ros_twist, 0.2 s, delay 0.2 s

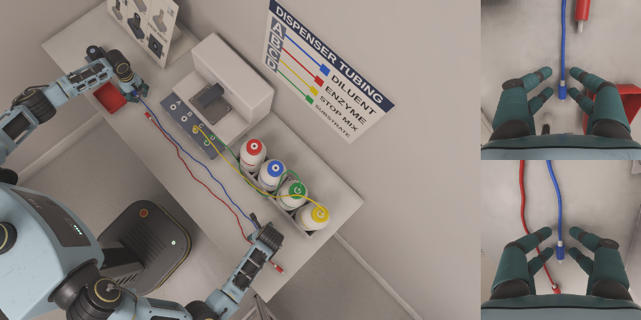R 466 -432 23, 1 6 -100, 97 -26 0, 24, tips 19 -20 131, 19 20 131, -19 21 131, -19 -20 131. L 546 342 24, -4 -6 -100, -99 10 4, 24, tips 18 20 131, 19 -20 131, -19 -20 131, -19 20 131. Base. Camera 393 -377 1197, 19 17 -97, 67 -74 1

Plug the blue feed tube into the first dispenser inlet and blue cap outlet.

right_twist: {linear: {x: 0.000, y: 0.001, z: -0.003}, angular: {x: 0.00, y: 0.00, z: 0.00}}
right_gripper: {position: 0.024}
right_thumb: {thumb_x: 0.000, thumb_y: 0.000, thumb_z: 0.000}
right_index: {index_x: 0.000, index_y: 0.000, index_z: 0.000}
right_middle: {middle_x: 0.000, middle_y: 0.000, middle_z: 0.000}
right_ring: {ring_x: 0.000, ring_y: 0.000, ring_z: 0.000}
left_twist: {linear: {x: -0.002, y: 0.000, z: 0.001}, angular: {x: 0.00, y: 0.00, z: 0.00}}
left_gripper: {position: 0.024}
left_thumb: {thumb_x: 0.000, thumb_y: 0.000, thumb_z: 0.000}
left_index: {index_x: 0.000, index_y: 0.000, index_z: 0.000}
left_middle: {middle_x: 0.000, middle_y: 0.000, middle_z: 0.000}
left_ring: {ring_x: 0.000, ring_y: 0.000, ring_z: 0.000}
cmd_vel: {linear: {x: 0.000, y: 0.000}, angular: {z: 0.00}}
